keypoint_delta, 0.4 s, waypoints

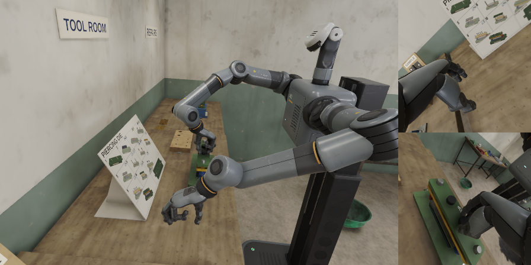R 51 491 974, -3 100 1, 88 2 48, 20, tips 17 28 123, 25 64 124, 6 65 124, -13 41 60. L -15 520 560, 0 100 0, 100 0 -6, 65, tips 17 -6 123, 27 -87 125, 6 -87 125, -13 -40 66. Base. Camera 633, 2 38 92, 100 -6 0

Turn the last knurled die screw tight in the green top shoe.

R502500500513501529490500473t501506499i500498499m500498499r500501498 L500500502501500498501501498t500500500i500500500m500499499r500500500 B500500499
